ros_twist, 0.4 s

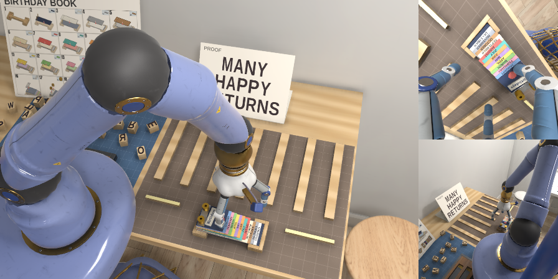R 336 -227 56, -1 0 -100, -57 82 1, 107, tips 0 -63 147, 51 29 147, -54 32 147. Base. Camera -47 -514 896, 46 42 -78, 60 -80 -7

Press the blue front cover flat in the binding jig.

twist: {linear: {x: -0.002, y: 0.000, z: 0.048}, angular: {x: 0.00, y: 0.00, z: 0.00}}
gripper: {position: 0.110}
thumb: {thumb_x: 0.000, thumb_y: 0.000, thumb_z: 0.000}
index: {index_x: 0.012, index_y: 0.008, index_z: -0.004}
middle: {middle_x: 0.000, middle_y: 0.000, middle_z: 0.000}
cmd_vel: {linear: {x: 0.000, y: 0.000}, angular: {z: 0.000}}
